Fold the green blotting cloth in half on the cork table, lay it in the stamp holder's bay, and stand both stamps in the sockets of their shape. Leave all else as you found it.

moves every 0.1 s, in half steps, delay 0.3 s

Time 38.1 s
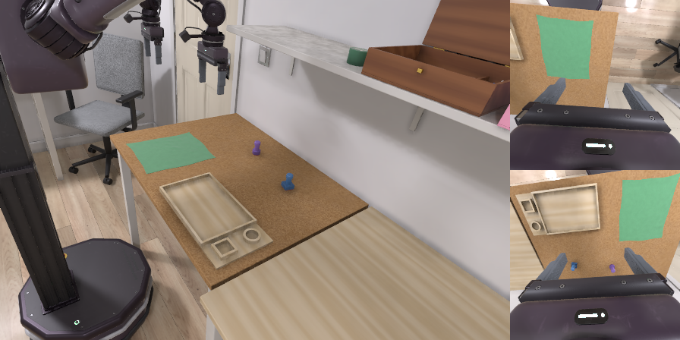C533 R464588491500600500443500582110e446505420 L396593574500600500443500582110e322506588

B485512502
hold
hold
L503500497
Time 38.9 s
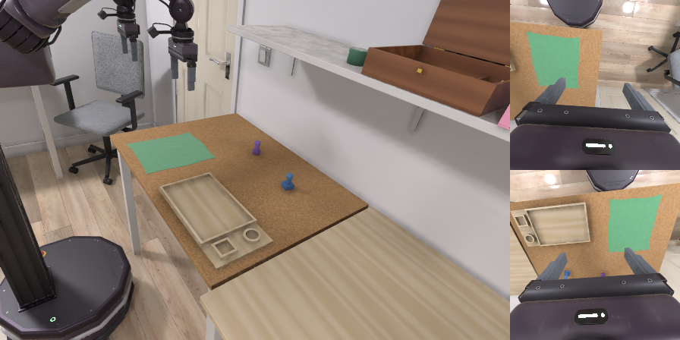C533 R448588494499600500443500582110e432505422 L379594576499600500442500582110e307506589

hold
hold
hold
hold
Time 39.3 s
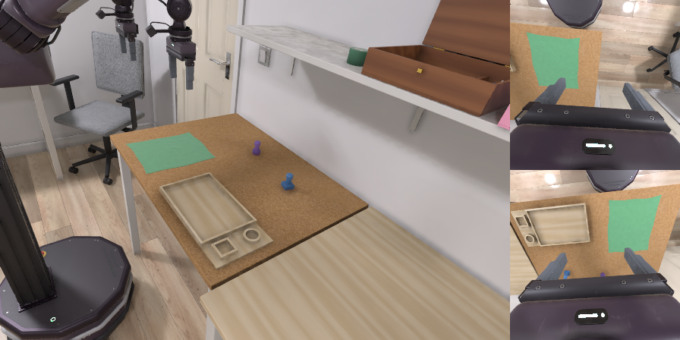C533 R446587493500600500442500582110e432505421 L377593576500600500442500582110e306506589

R497498497
R499500496503496500500
R505504496506492500500
R509506495507488499500e498500486
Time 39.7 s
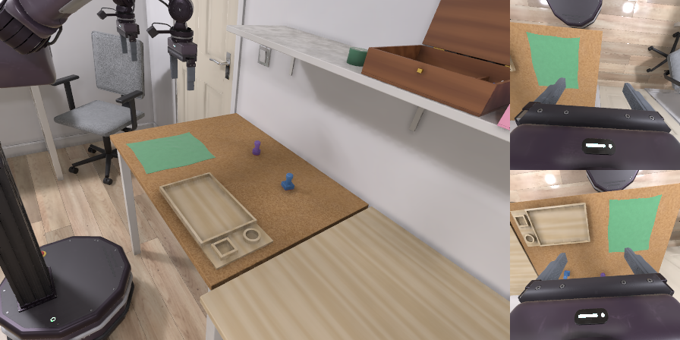C533 R447588493500600500442500582110e432505421 L378594576500600500442500582110e306506589

R512510493510486499500e495498478
R514512491514482498500e494504471
R514512491517478499500e495508465
R515514493520474499500e495510463
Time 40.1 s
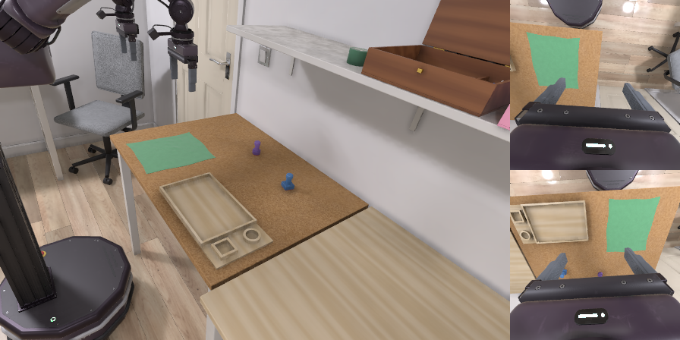C533 R449589493499600505436496577110e431505417 L378594576500600500442500582110e306506589

R512516495523472496500e492512457
R509518498527470495500e490516451
R506516500530468493500e488522448
R500514503535464492500e485528445
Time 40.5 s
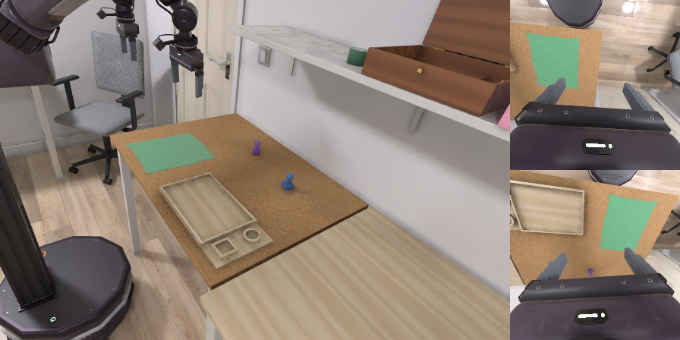C533 R452593492498598518424487564110e429507408 L378593576500600500442500582110e306506589

R492512509539462488500e484532443
R489508517544464484500e484540443
R487506522549468480500e481552440
R495508519549474474500e479560444
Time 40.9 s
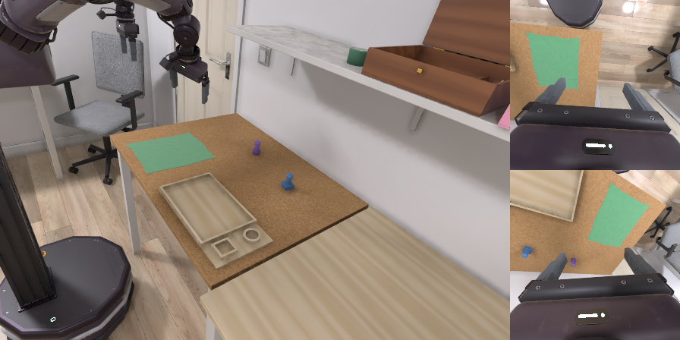C533 R453597493496590544408479533110e426513394 L378593576500600500442500582110e306506589

R512518511545484470500e481566453
R532540494536498465500e480576454
R548564476524512464500e478588461
R550586460514520464500e473590465
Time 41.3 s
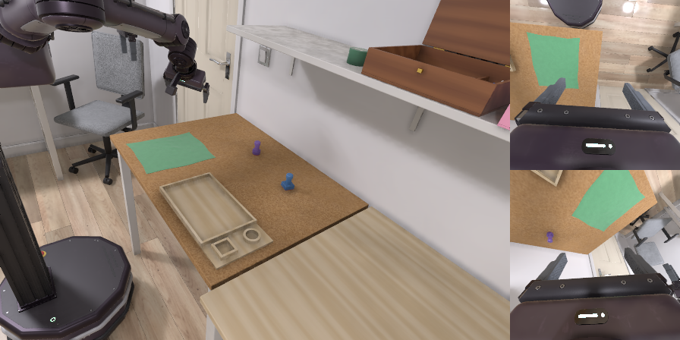C533 R452599497498572569401488510110e421526381 L378593576500600500442500582110e306506589

R539604449504524465500e468592472
R519614448495524465500e464596478
R503608453485520466500e462594485
R496588467478512464500
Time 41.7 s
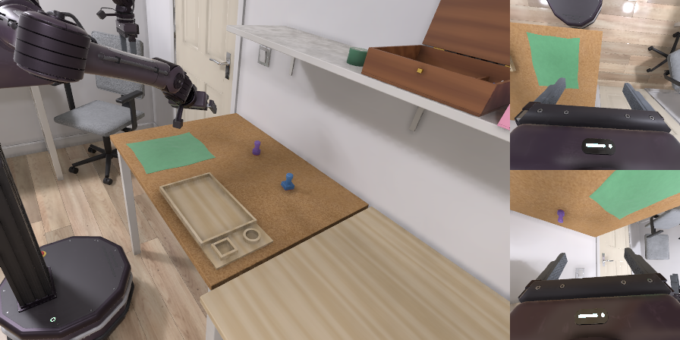C533 R463618490526556578403516520110e415546373 L378593576500600500442500582110e307506589

R497564481472502463500
R500544494469496463500e471576509
R504532502466492463500e475570513
R504526505462490464500e477568519
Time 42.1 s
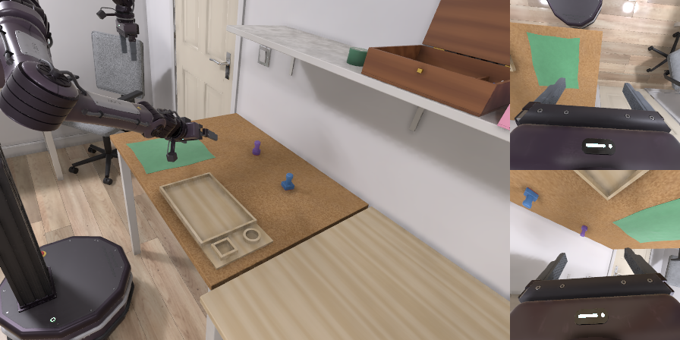C533 R464637483547557567413544524110e407564372 L378593576500600500442500582110e307506589

R506522508460490468500e475572526
R505524506458494475500e471578534
R502524506455498483500e469582544
R500522503454502492500e467582554
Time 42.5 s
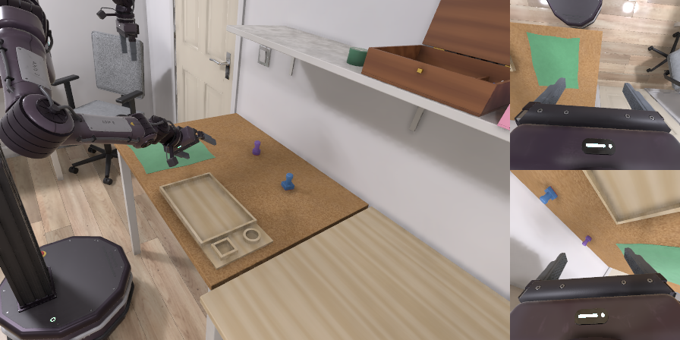C533 R466644484559560554428569502110e402579375 L378593576500600500442500582110e307506589

R498520504457504499500e465580561
R494520508464504507500e468574568
R492520515471504512500e472566573
R491518521476504515500e476558577
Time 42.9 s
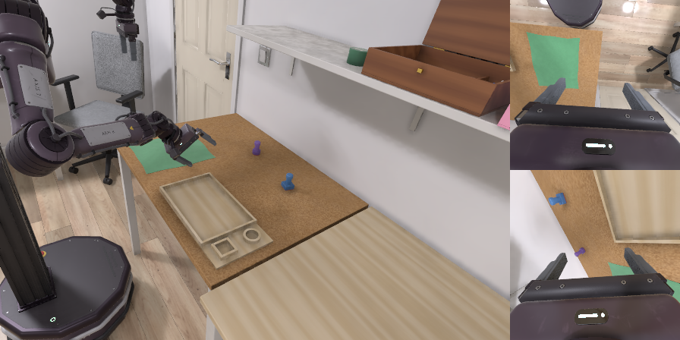C533 R466649485563570532433571479110e394597386 L378593576500600500442500582110e307506589

R486516527481504518500e479550580
R479514534485502520500e482542581
R472512539487498522500e486534580
R467508541488496523500e487526578
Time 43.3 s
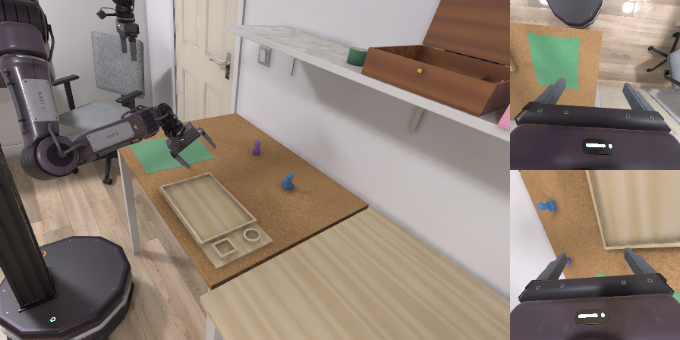C533 R465653489557580518426559469110e389609402 L378593576500600500442500582110e307506589

R464504544490494522500e486520577
R461500543491492521500
R459496545494490521500
R461494541494488521500
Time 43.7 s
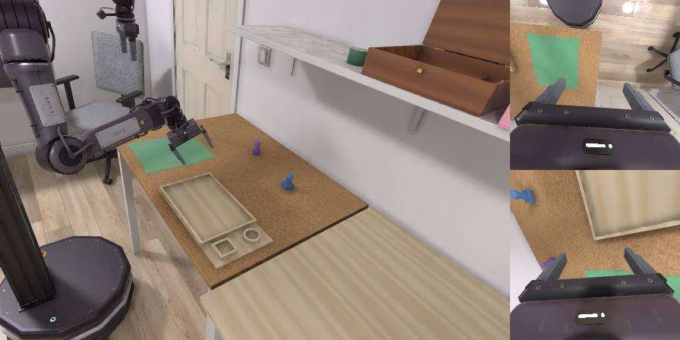C533 R459656498542590510418542462110e385615419 L378593576500600500442500582110e307506589

R462492539495488519500
R464490535496488517500
R467488533497490513500
R471490527499490511500
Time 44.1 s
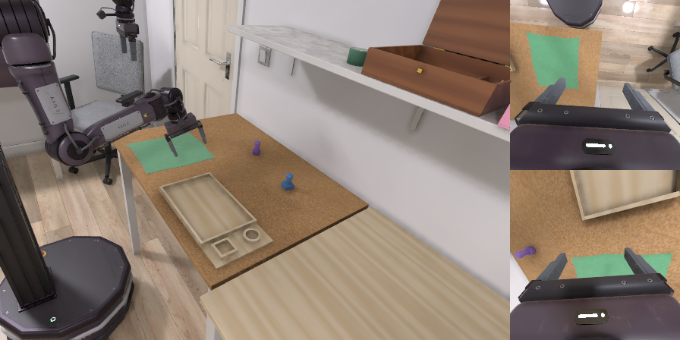C533 R450655508526596508416527453110e382617433 L378594576500600500442500582110e307506589

R477490522499492511500
R482492515499494508500
R485494510500494506500
R491496505
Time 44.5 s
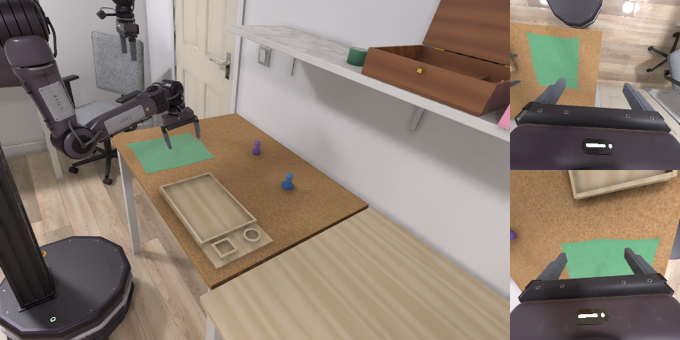C533 R443653516515599508418516446110e380617441 L378594576500600500442500582110e307506589

hold
R499498498
hold
hold
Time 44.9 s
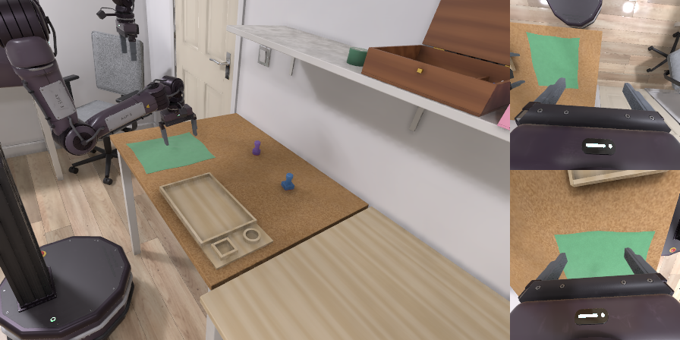C533 R441652518512599508419514443110e380617443 L378594576500600500442500582110e307506589

hold
hold
R499498496
hold
R499498496
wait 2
R500500497500500500497 L506512495500508497497
R500504497501500502490 L514528491502516493490
R500506497 L519544489501524489500
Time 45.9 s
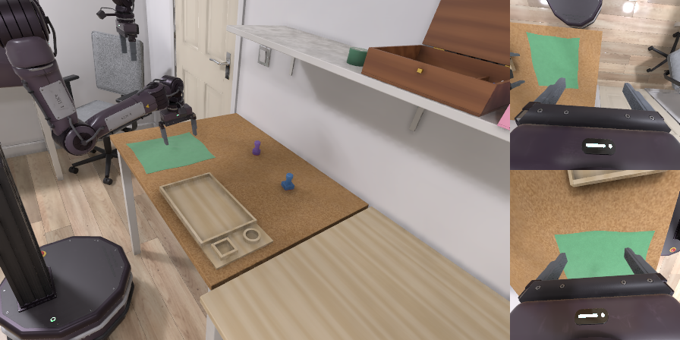C533 R441652517512599508419514443110e380617443 L378594576500600500442500582110e307506589

R499506498500500500485 L525554487501530486484
R499508498 L527560485503532485500e511548522
R499508498500500500493 L527558485503532485487e511554522
R497508497 L527556485501532486500e514540514
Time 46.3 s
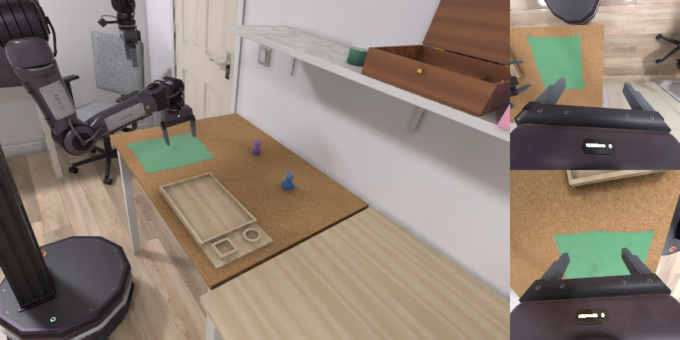C533 R441654517511599508419514443094e379617443 L383604574509600500460503592094e308510591

R497506497498500501494 L527556485503532487494e515532511
R499508496 L525556487504532489500e522532508
R500508497500500500494 L524554485505532491494e528530505
R500506497 L522550486506534495500e531536506
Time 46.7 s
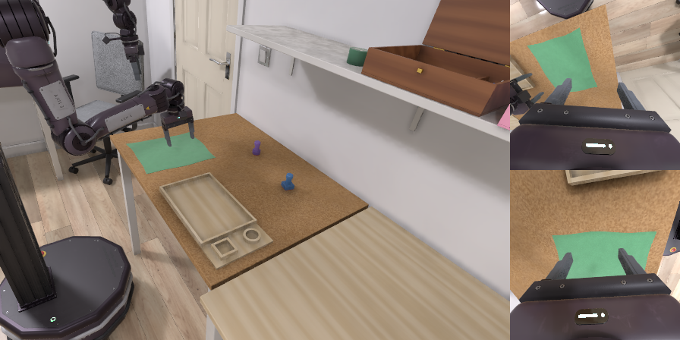C533 R440655517511599507419513443081e379617443 L388616572517598498481505598081e311520595

R500506497501500502495 L522548486506534495494e534540503
R499506498 L522550486506532498500e535538502
R499506498500500500494 L521548488507532499495e538538499
R497508497 L518546487508534501500
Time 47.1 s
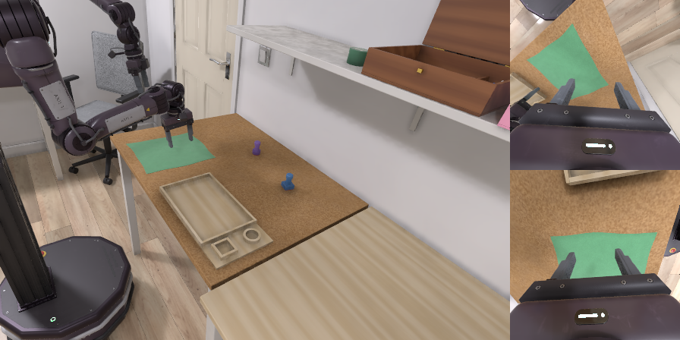C533 R441657517510599507419513443070e379617443 L394628569521598497507501600069e317527596

R499508496500500500494 L521544488507534502494
R500506497 L519544489508532504500
R500506497500500500495 L519544489509532505495
R499506498 L519544489511534504500
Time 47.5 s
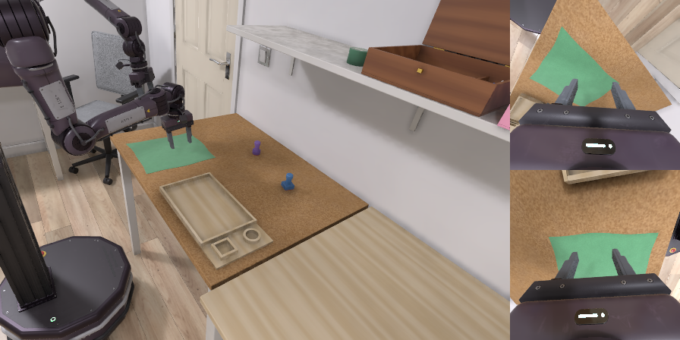C533 R440659517510599507419513443058e379617443 L398639567520598497532496595058e326533595

R499506498500500500494 L518544490511534504494
R499506498 L518544490511532507500e546534480
R499506498500500500495 L518542490511532507495e543544480
R497506497 L519542489511534507500
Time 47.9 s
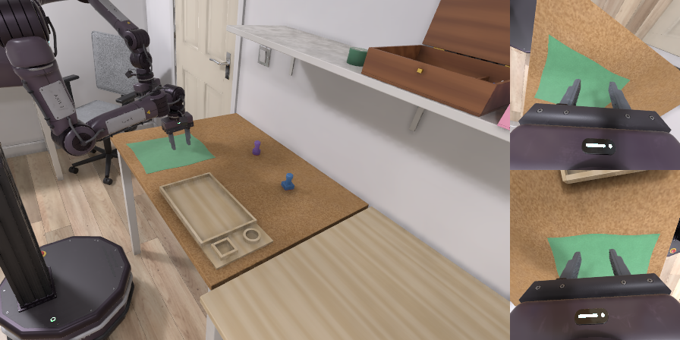C533 R441661517510599507419512443047e379617442 L403649565516599500555491583047e337537591

R497506497501500502496 L518542490511532504496e541532474
R499506498 L515538490508528504500e536532475
R499502498 L510528494508522504500e527528480
L505514496504512502500e514516488
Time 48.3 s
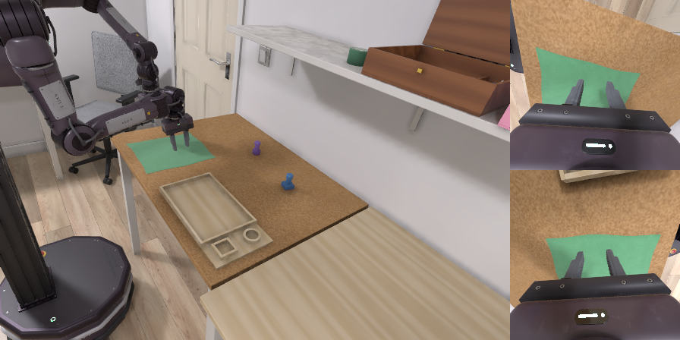C533 R441663517509599507418512443038e379617442 L408660563511599505576488563038e346545586

L500502497e506508495
Le502502499
hold
R499502498 L499500498
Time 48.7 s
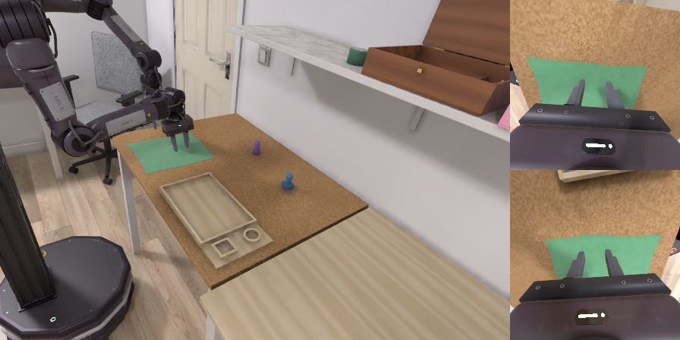C533 R441663517509599508418512443038e379617442 L409663563510599507581488557038e349548584

R499514498497500503500 L499514498498500504500
R499530498494500508500 L497530500495502507500
R497548500492500512500 L497548500493502511500
R497560500492500512500 L497562500490500513500
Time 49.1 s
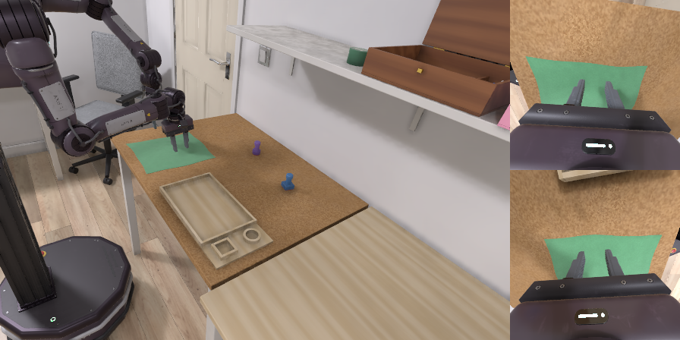C533 R440664517509599506418511443038e379617443 L409664563509599506581489557038e349550583

R499554498494500508500 L499554498492500509500
R499538498497500505500 L499538498498500504500
R497528497 L497528497
R497520497 L497520497
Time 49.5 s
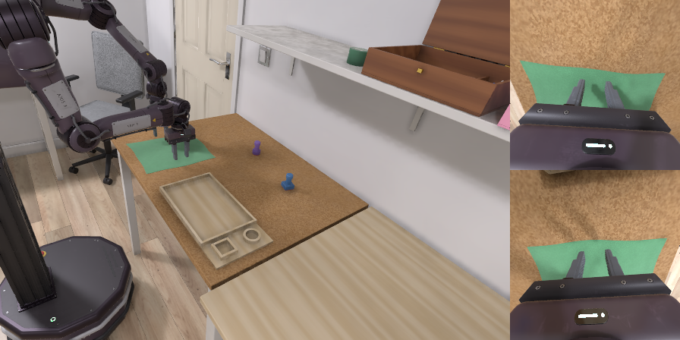C533 R440677517500600500418500443038e382616447 L409677563500600500582500557038e353558578

R499510498 L497510500
hold
hold
R500502500500502500490 L498504501500500500490
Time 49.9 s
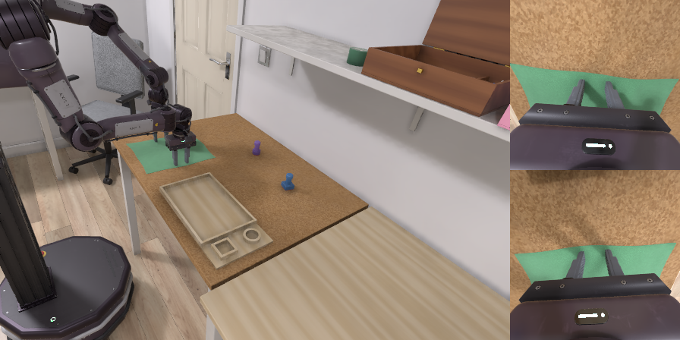C533 R440681517499600500418499443038e382616448 L409681563500600500582500557038e354561576

R500502500500502500490 L498504501500500500490
R499502498500500500490 L498504501500500500490
hold
L497504500500500500490
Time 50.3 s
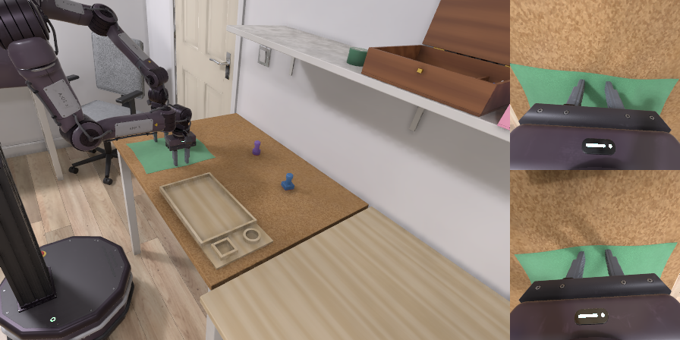C533 R440681517499600500417500444038e383616448 L409681563500600500582500557036e355562576

R499502498500500500490 L496504498500500500490
R499502498500500500490 L495504497500500500490
R497502497500500500490 L496504498500500500490
R497502497500500500491 L496504498500500500494
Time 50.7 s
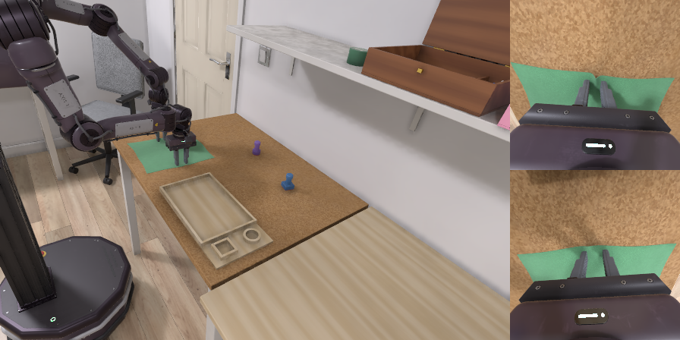C533 R440681517500600500418500443018e383616448 L409681563500600500582500557013e355561576

R499502498500500500494 L496504498500500500495
R499502498500500500495
hold
R499500498 L497502500
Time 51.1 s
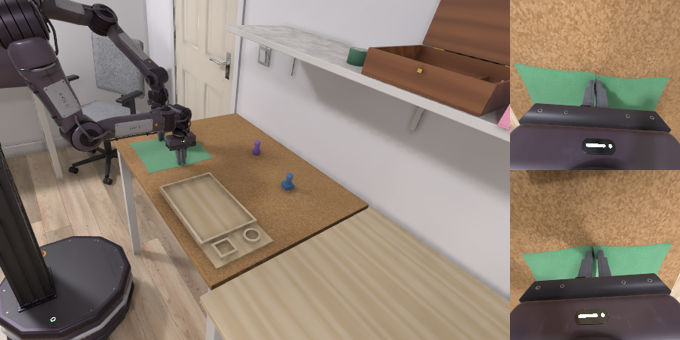C533 R440681517500600500418500443002e383616448 L409681563500600500582499557003e354561576

R501488502502500499500 L498490501502500499500
R505472503503500495500 L504474505503500495500
R511448507507500489500 L511448509505500491500
R516428510510500487500 L515428511508500488500
R523420515511500485500 L521420516511500485500e481462524
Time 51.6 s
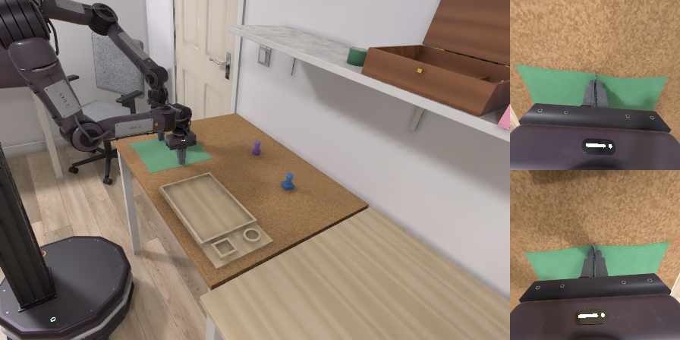C533 R441677518502600502418503443002e382616447 L410677564503600502582497557002e353560578

R532420520511500483500 L531418521511500483500
R542420528513500481500 L542420528513500481500
R547422531513500481500 L547422531515500480500
R550424531513500481500 L548424533513500481500
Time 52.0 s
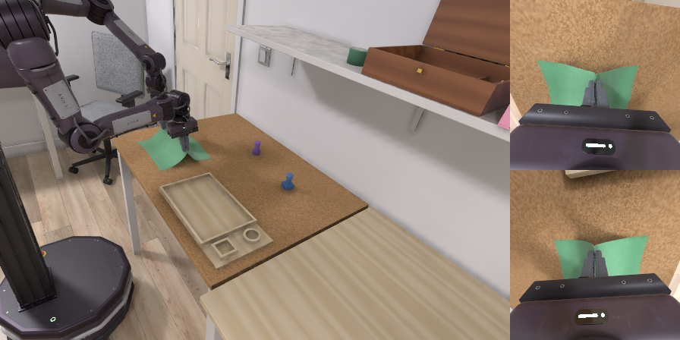C533 R448660522515598511419518444002e383616445 L416659568515598510581482556002e348551584

R546428530513500481500 L544430531513500484500
R534446521510500487500 L532448523510500487500
R520466512505500491500 L520466515508500491500
R509484505 L508482506
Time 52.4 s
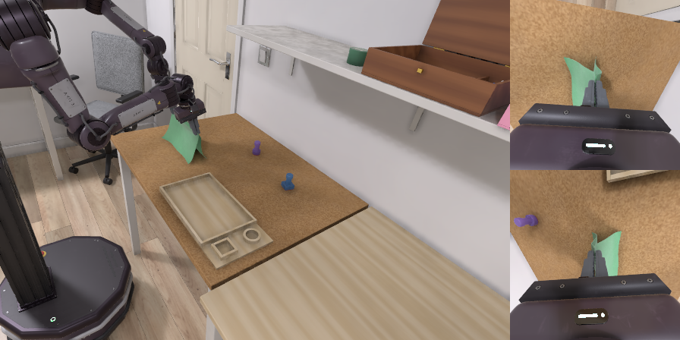C533 R457645529526595519422532446002e389614447 L425645574527595518578468553002e346543586

hold
hold
hold
hold
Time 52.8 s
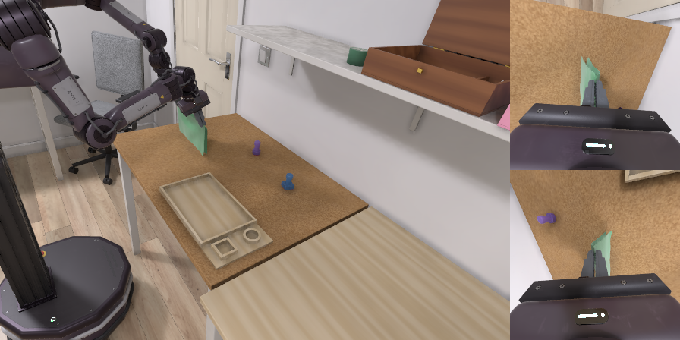C533 R460641531530593521424537447002e392614448 L428641576531593521577463552002e346541586

R496500498 L497500497
R489508493 L491508492
R482518484 L481520487
R467534476 L465536477
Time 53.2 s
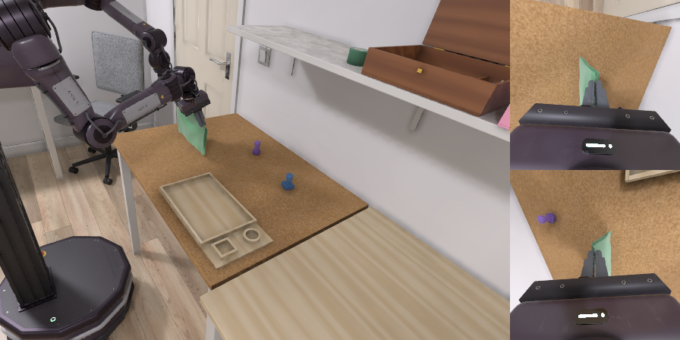C533 R460641531530593521424537447002e392614448 L428641576531593521577463552002e346541586

R456548469 L453546469
R450554466 L448552466
R449554464500500503500 L450554466498500501500
R452554465 L450554466497500503500e500524497
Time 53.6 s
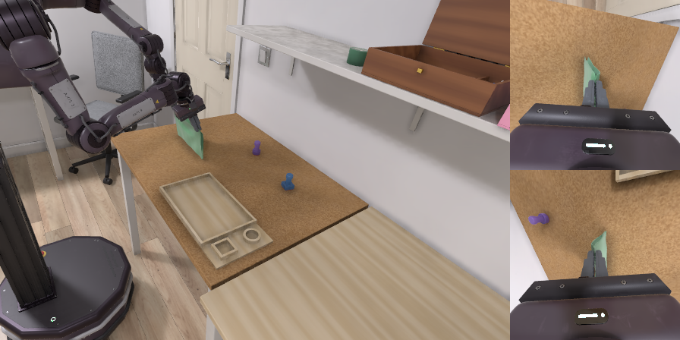C533 R453649526530593521424537447002e387616441 L422649572530593521577463552002e344545587

R453552466497500503500 L453552466497498503500e500526497
R453552466497500503500 L455550468498500504500e500528497
R456548469498500504500 L454548470498500504500
R457546471497500505500 L457546471497500505500
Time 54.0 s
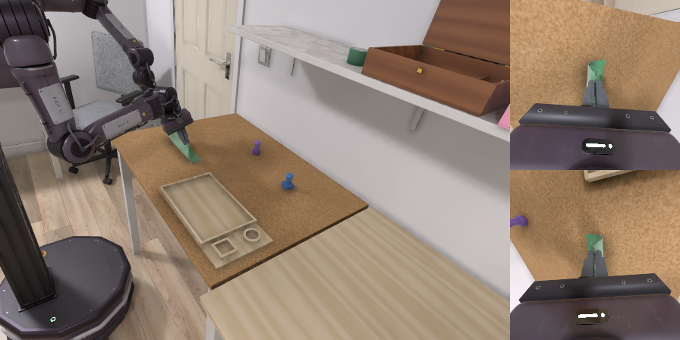C533 R441662518528594520423535447002e381618430 L410662564529594520577465553002e343551588

R460544471495500507500 L458544472497500505500
R463542474495500507500 L463542474497500505500
R465540474495500507500 L464538476495500507500
R472532479497500505500 L470532480495500507500
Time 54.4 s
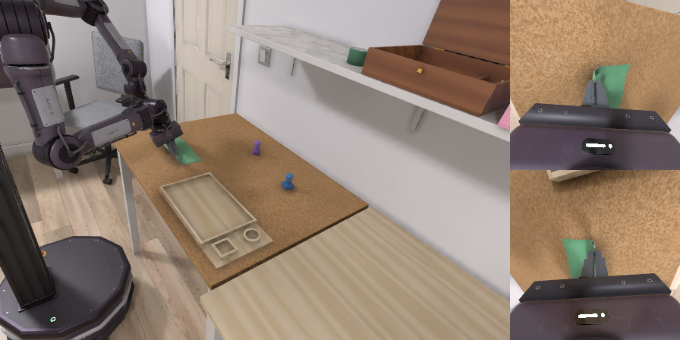C533 R433671513525595518422531446002e377618423 L402671558525595518578469554002e342557587

R479522484498500504508 L479524484495500504508
R487510490 L488510492498500501500
R495502497498500501518 L495500497500500500519
hold
